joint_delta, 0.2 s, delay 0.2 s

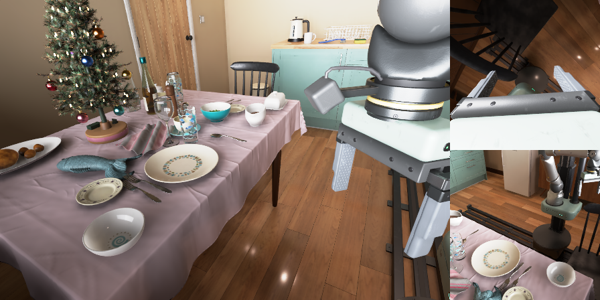R joints 15 34 95 87 -33 91 -147, 349 339 238, 0 7 -100, 70 -72 -5, 110. Torso joints 282. Base. Camera 376 623 455, 47 -75 -47, -86 -50 -7

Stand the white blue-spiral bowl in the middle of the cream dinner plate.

R514505487502478465505460
